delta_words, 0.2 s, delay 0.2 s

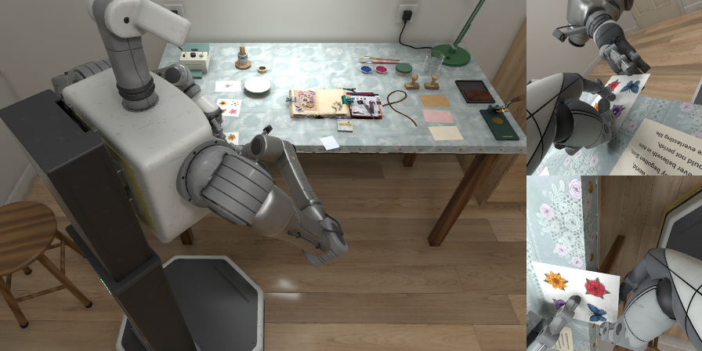R -153 916 930, -85 9 51, 8 100 -5, 10, tips 15 32 134, 17 70 136, 7 47 80, -11 43 71. L -187 922 1031, 14 98 -10, -80 18 57, 0, tips 27 -85 101, 31 -120 130, 6 -44 70, -10 -41 64. Camera 1666, 0 75 67, 100 0 0

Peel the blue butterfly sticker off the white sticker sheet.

R right 1 away 7 ccw 3 open 1t500500500i500500500m500500500r500501499 L left 1 down 9 away 1 tipaway 1 tipleft 2t500501501i498512504m501500499r500500500
